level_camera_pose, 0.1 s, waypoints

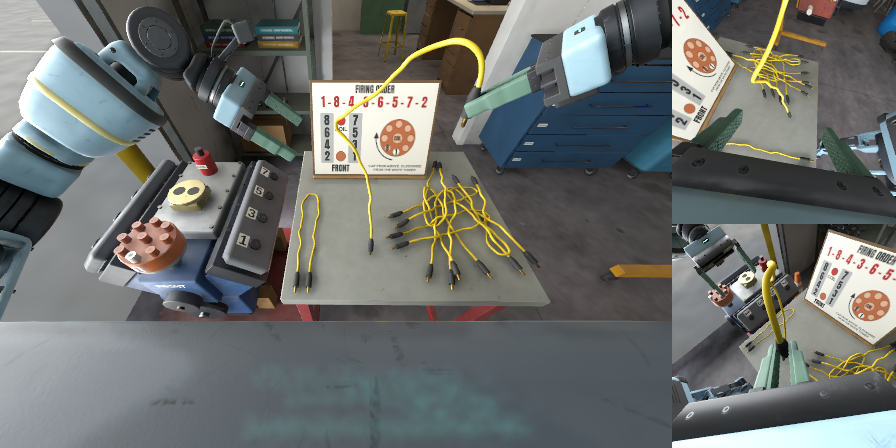R 209 151 343, -61 68 40, 55 1 84, 14. L -84 230 397, 77 64 1, 0 1 -100, 110. Base. Head 0 52. Camera 1416, 0 79 62, 100 0 0
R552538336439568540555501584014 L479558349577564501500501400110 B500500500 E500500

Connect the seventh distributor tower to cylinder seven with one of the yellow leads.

R555520336434564540552500585000 L479568349576564502502501400110 E502501
